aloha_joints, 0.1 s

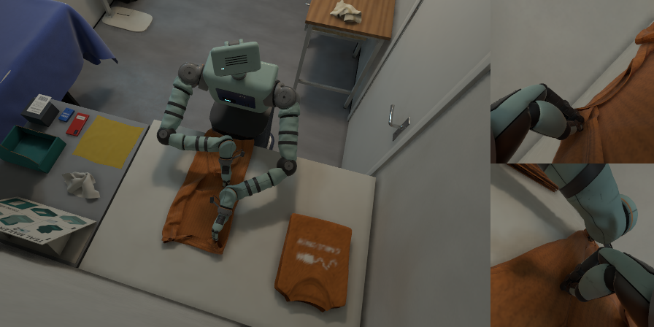R joints 79 25 -72 112 57 -113 122, 488 63 14, 19 4 -98, 96 19 19, 0, tips 10 40 102, 17 35 103, 2 40 105. L joints 74 33 -62 74 12 -62 100, 751 91 25, 58 0 -81, -81 0 -58, 0, tips 12 -34 104, 18 -40 105, 5 -36 103. Torso joints 155. Base. Camera 936 275 1315, -40 -11 -91, -29 96 1
[1.296, 0.580, -1.085, 1.285, 0.214, -1.080, 1.738, 0.00, 0.012, -0.034, 0.104, 0.018, -0.040, 0.105, 0.005, -0.036, 0.103, 1.385, 0.434, -1.255, 1.951, 1.002, -1.968, 2.137, 0.00, 0.010, 0.040, 0.102, 0.017, 0.035, 0.103, 0.002, 0.040, 0.105, 0.155, 0.000, 0.000, 0.000]

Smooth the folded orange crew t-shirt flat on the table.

[1.303, 0.579, -1.081, 1.284, 0.224, -1.084, 1.730, 0.01, 0.015, -0.057, 0.092, 0.016, -0.024, 0.097, 0.004, -0.031, 0.100, 1.384, 0.435, -1.257, 1.949, 0.999, -1.963, 2.136, 0.00, 0.016, 0.058, 0.093, 0.015, 0.023, 0.096, 0.004, 0.032, 0.100, 0.154, 0.000, 0.000, 0.000]
